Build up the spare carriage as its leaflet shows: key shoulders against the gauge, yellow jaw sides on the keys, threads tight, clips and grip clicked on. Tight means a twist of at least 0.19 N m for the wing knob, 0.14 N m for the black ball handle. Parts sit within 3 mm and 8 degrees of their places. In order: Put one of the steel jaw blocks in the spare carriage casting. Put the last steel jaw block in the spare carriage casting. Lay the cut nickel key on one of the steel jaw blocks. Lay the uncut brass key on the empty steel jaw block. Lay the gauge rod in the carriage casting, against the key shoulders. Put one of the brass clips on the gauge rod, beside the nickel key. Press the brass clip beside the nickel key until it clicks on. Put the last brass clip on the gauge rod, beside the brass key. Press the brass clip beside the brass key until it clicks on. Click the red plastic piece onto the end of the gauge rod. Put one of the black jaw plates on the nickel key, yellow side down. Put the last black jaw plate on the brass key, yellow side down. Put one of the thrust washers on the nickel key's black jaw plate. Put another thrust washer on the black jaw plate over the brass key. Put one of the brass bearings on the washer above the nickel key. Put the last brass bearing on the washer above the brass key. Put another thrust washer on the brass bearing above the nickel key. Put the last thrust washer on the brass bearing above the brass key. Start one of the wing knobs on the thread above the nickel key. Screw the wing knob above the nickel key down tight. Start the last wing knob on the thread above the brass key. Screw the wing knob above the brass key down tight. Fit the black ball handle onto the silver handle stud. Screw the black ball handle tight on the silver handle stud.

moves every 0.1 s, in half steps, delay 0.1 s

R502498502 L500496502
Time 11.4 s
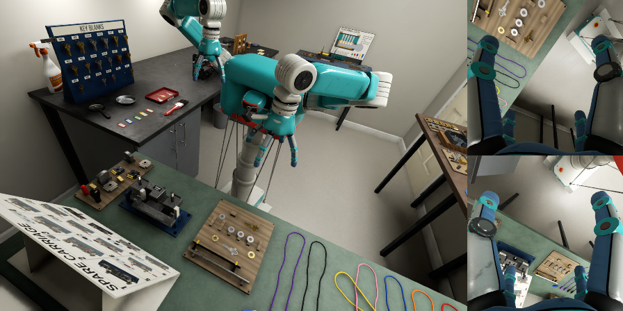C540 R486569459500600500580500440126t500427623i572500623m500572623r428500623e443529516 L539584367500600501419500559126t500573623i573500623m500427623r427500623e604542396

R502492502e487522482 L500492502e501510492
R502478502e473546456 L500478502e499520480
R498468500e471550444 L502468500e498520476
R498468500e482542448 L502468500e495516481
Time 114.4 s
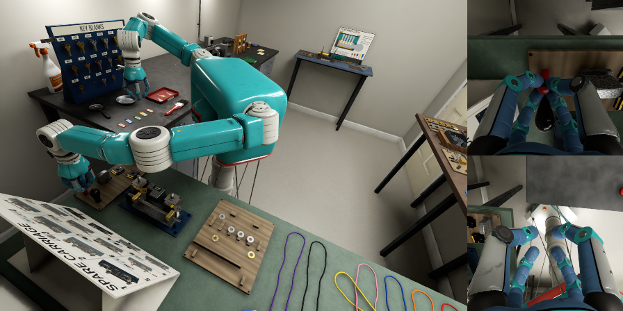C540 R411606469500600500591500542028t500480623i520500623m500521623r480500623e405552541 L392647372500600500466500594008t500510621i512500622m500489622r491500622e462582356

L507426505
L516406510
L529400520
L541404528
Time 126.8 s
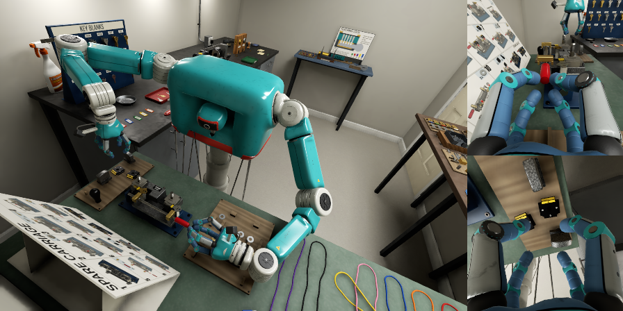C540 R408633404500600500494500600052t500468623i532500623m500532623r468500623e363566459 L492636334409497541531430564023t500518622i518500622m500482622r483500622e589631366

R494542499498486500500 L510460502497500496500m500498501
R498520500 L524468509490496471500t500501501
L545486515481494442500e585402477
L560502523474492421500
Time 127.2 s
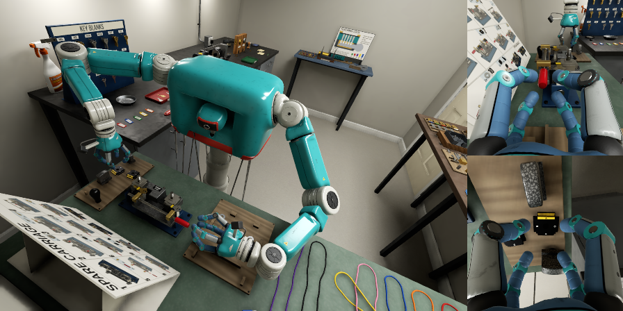C540 R406643403500600500480500598052t500468623i533500623m500533623r468500623e363571459 L496631334408507539523429567029t500521623i521500623m500479623r479500623e596626364

L565514528470492411500
L565522530470492410500
L565522528470490410500
L564522525470490410500
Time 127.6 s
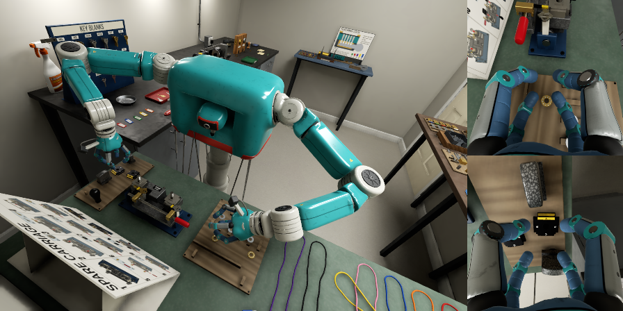C540 R406643404500600500480500598052t500468623i533500623m500533623r468500623e363571459 L510635340431567527478445581030t500522623i521500623m500479623r479500623e611596358

L560520523473490415500
L549518519477490427500
L539516514479492441500
L524520511486496464500
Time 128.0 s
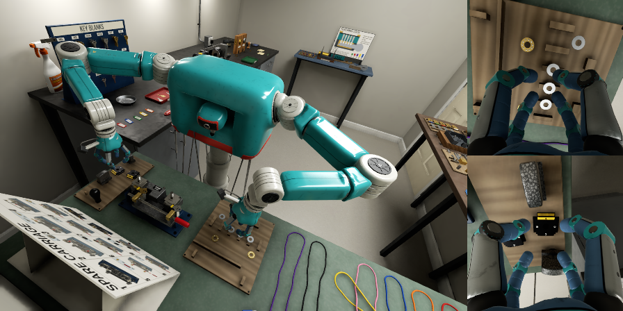C540 R406643404500600500480500598052t500468623i533500623m500533623r468500623e363571459 L523641344477597508451481585030t500522623i521500623m500479623r479500623e604584351

L511522506496498484500
L505514503
hold
hold
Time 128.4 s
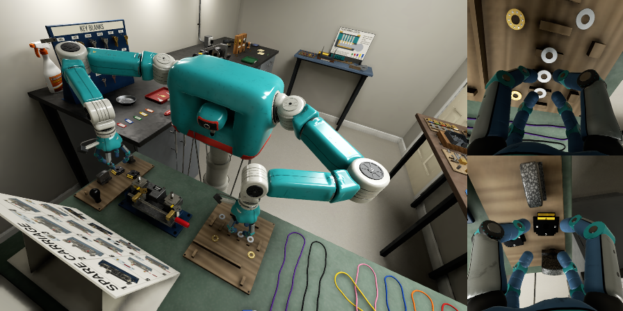C540 R406643404500600500480500598052t500468623i533500623m500533623r468500623e363571459 L528646345500600500447500584030t500522623i521500623m500479623r479500623e599585349

hold
R501516504
R501536506500502500500
R501544504
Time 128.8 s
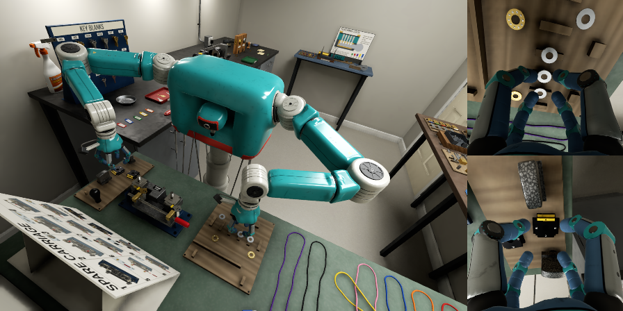C540 R406646404500600500480500598052t500468623i533500623m500533623r468500623e363572459 L528646345500600500447500585030t500522623i521500623m500479623r479500623e599585349

R500540502
R500530502
R500520502
R502510500
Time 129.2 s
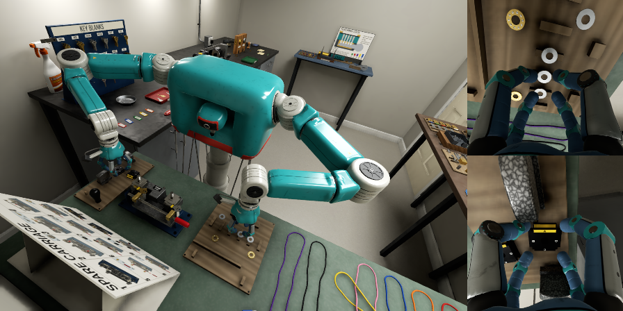C540 R406654404500600500481500598052t500468623i533500623m500533623r468500623e363577458 L528646345500600500447500585030t500522623i521500623m500479623r479500623e599585349

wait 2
R500498502t500504500i496500500m500496500r504500500
R500494502i495500500m500495500r505500500
Rt500504500i495500500m500495500r505500500
Rt500504500i495500500m500495500r505500500
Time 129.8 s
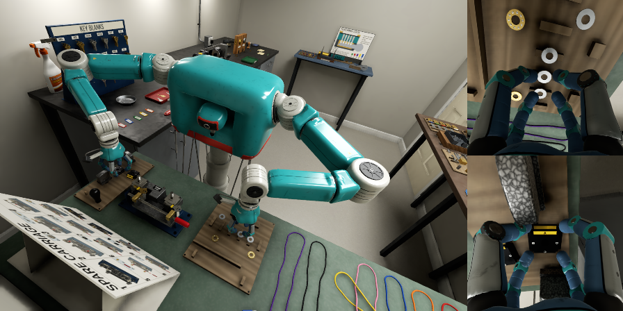C540 R406655404500600500481500598047t500470623i530500623m500530623r470500623e363578458 L528646345500600500447500585030t500522623i521500623m500479623r479500623e599585349

Rt500504500i495500500m500495500r505500500
Rt500505500i495500500m500495500r505500500
Rt500501499i497500499m500498499r503500499
Rt500504498i492500497m500493497r508500497
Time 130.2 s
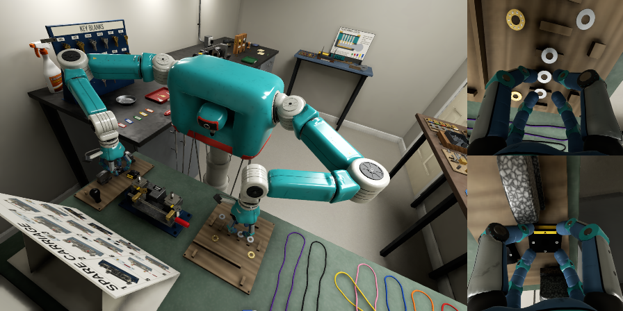C540 R406655404500600500481500598040t500473624i527500624m500527624r474500624e363578458 L528646345500600500447500585030t500522623i521500623m500479623r479500623e599585349

R500494500t500507497i489500495m500489495r511500495
R500474500i489500496m500490496r511500496
R500448502
R502418502m500491497
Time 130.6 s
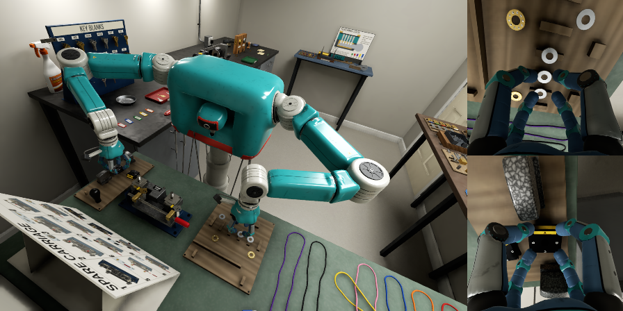C540 R406651404500600500481500598039t500474623i526500623m500526623r474500623e363577458 L528646345500600500447500585030t500522623i521500623m500479623r479500623e599585349

R504396499
R519392489
R539400476500498500500
R562426458500496500500e526470433
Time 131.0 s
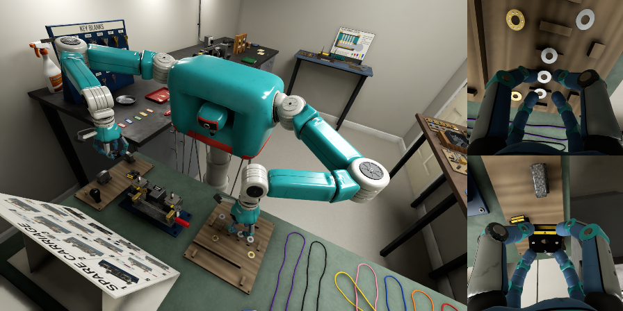C540 R408630402500600499481500598039t500474623i526500623m500526623r474500623e363567459 L528646345500600500447500585030t500522623i521500623m500479623r479500623e599585349

R581454445502494500500e538482407
R592476437502492500500e551492395
R595484435500494500500
R596488437500494500500
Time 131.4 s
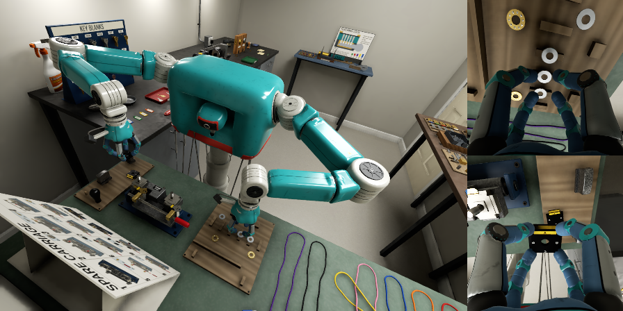C540 R426621390500600500476500597039t500474623i526500623m500526623r474500623e371562441 L528646345500600500447500585030t500522623i521500623m500479623r479500623e599585349

R596488437498494500500
R596488437498494500500
R596488437500494500500
R596488437500494500500
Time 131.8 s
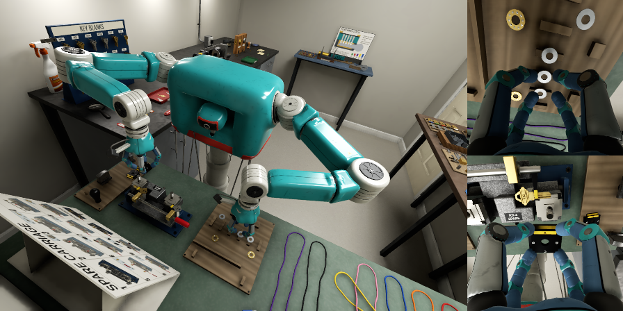C540 R447619375500600500472499596039t500474623i526500623m500526623r474500623e387562421 L528646345500600500447500585030t500522623i521500623m500479623r479500623e599585349

R592488437498492498500
R583488445498494498500
R570492453498496500500
R546504471
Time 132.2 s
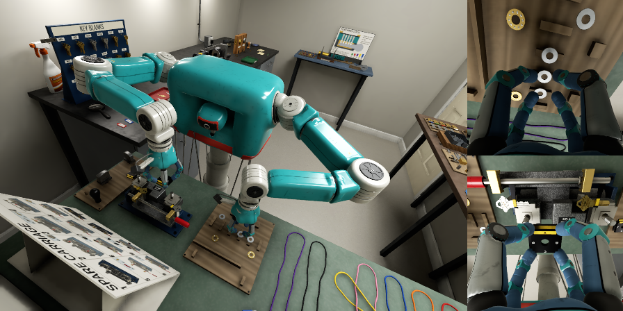C540 R466617362500600501468499595039t500474623i526500623m500526623r474500623e407563408 L528646345500600500447500585030t500522623i521500623m500479623r479500623e599585349

R522514486500498500500
R506512497
hold
R500498502498500498500
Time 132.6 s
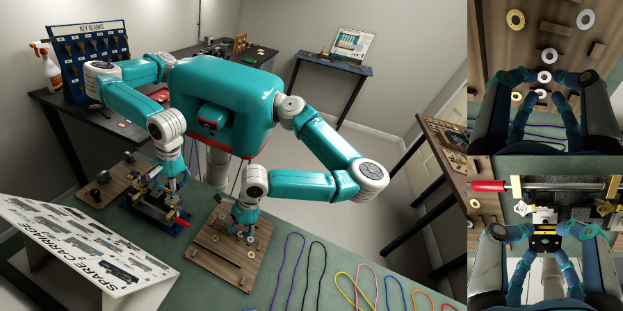C540 R470620359500600501467499594039t500474623i526500623m500526623r474500623e415564405 L528646345500600500447500585030t500522623i521500623m500479623r479500623e599585349

R500496502
hold
Li501500500r499500500
Lt500507502i511500503m500492502r489500503
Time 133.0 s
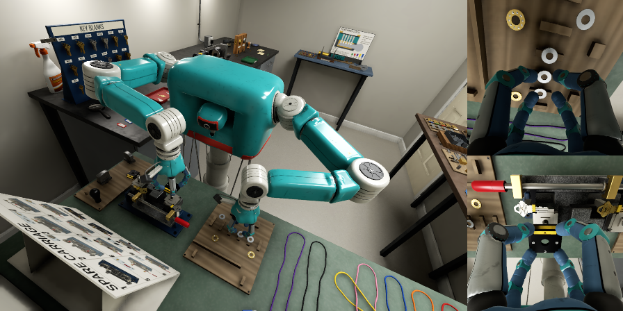C540 R470620359500600500467500594039t500474623i526500623m500526623r474500623e414564405 L528646345500600500447500585030t500522623i521500623m500479623r479500623e599585349

Lt500524505i534500504m500476505r466500504
Lt500539503i557500496m500459503r443500497
Lt500540499i557500489m500457498r443500489
Lt500530495i540500486m500468495r459500486
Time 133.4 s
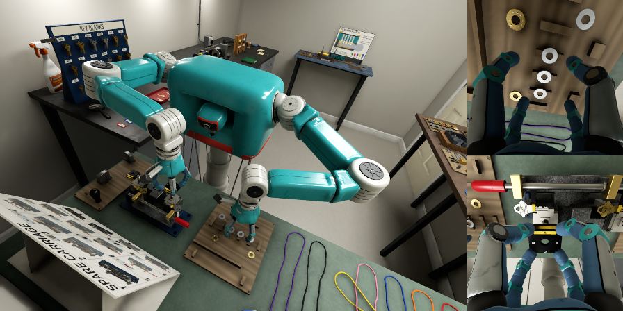C540 R470620359500600500466500594039t500474623i526500623m500526623r474500623e414564405 L528646345500600500447500585086t500550628i560500627m500451628r440500627e599585349

Lr478500488
Li511500492r489500492
Li509500493r493500494
Li506500495r493500494
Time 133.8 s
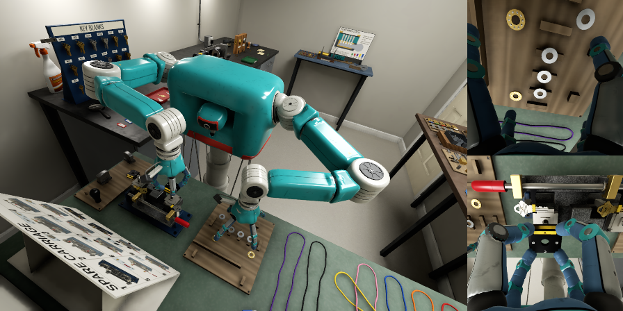C540 R470620359500600500467500594039t500474623i526500623m500526623r474500623e414564405 L528646345500600500447500585126t500572623i590500613m500428623r410500613e599585349

R500500502 Lt500495500i505500496m500505500r495500496
R500512502 Lt500487500m500512500
R498522500
R500520500 Lt500490499m500510499
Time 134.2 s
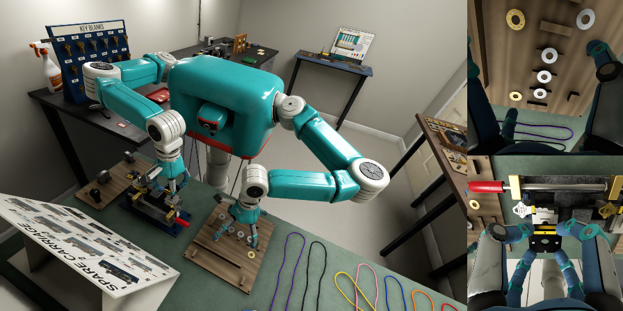C540 R470622359500600500467500594039t500474623i526500623m500526623r474500623e414565405 L528646345500600500447500585116t500564624i595500609m500435624r404500608e599585349

R500514500 Lt500494500m500510500
R500506502 Lt500495500m500511500
Lt500495500m500512500
Lt500494500m500511500
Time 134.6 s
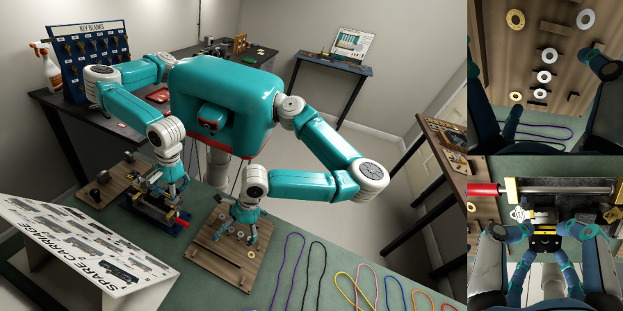C540 R470625359500600500466500594039t500474623i526500623m500526623r474500623e414567405 L528646345500600500447500585095t500556623i596500608m500447623r404500609e599585349

Lt500493500m500511497
Lt500492500m500512493
Lt500492500m500512490
Lt500492498m500512490
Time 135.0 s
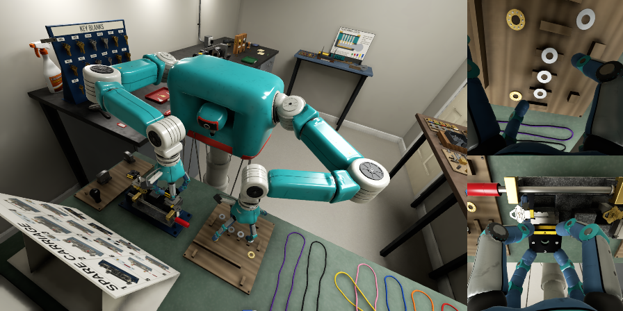C540 R470625359500600500466500594039t500474623i526500623m500526623r474500623e414567405 L528646345500600500447500585076t500548623i596500608m500460621r404500609e599585349

Lt500493496m500511494
Lt500491493m500511497
Ri490499497m499491498r511499496 Lt500488490m500509499
Lt500488492
